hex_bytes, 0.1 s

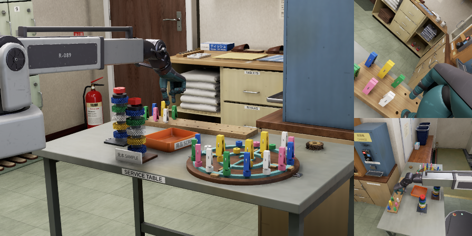R -37 435 2031, 1 100 0, 56 0 83, 7, tips 15 29 122, 15 66 123, 6 36 86, -8 32 78, -18 33 71. Base. Camera 542, -1 24 97, 100 3 0

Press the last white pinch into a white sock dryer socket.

86681E811800800800EC1800800800800800800800800800800800800800800800800800800
